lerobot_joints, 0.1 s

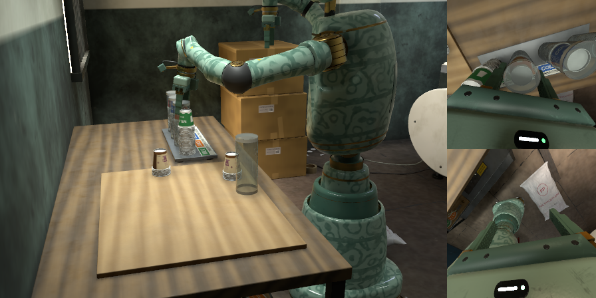R joints 146 63 -103 126 -100 125 -159, 350 -263 327, 0 0 -100, 0 -100 0, 110. L joints 85 43 -68 94 112 -118 87, 573 248 152, 17 0 -99, 1 -100 0, 61. Torso joints 273. Base. Camera 22 1720 519, 25 -92 -31, -97 -26 -2
{"right_j1.pos": 146.2, "right_j2.pos": 62.6, "right_j3.pos": -103.1, "right_j4.pos": 126.3, "right_j5.pos": -100.4, "right_j6.pos": 124.9, "right_j7.pos": -159.5, "right_grip.pos": 100, "left_j1.pos": 85.4, "left_j2.pos": 43.2, "left_j3.pos": -67.5, "left_j4.pos": 93.8, "left_j5.pos": 112.3, "left_j6.pos": -118.0, "left_j7.pos": 86.6, "left_grip.pos": 56, "t1.pos": 273.1, "forward.pos": 0.0, "left.pos": 0.0, "turn_left.pos": 0.0}

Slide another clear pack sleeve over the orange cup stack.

{"right_j1.pos": 146.1, "right_j2.pos": 62.6, "right_j3.pos": -103.1, "right_j4.pos": 126.3, "right_j5.pos": -100.4, "right_j6.pos": 124.8, "right_j7.pos": -159.5, "right_grip.pos": 100, "left_j1.pos": 85.4, "left_j2.pos": 43.3, "left_j3.pos": -67.6, "left_j4.pos": 93.9, "left_j5.pos": 112.4, "left_j6.pos": -118.0, "left_j7.pos": 86.6, "left_grip.pos": 55, "t1.pos": 273.2, "forward.pos": 0.0, "left.pos": 0.0, "turn_left.pos": 0.0}
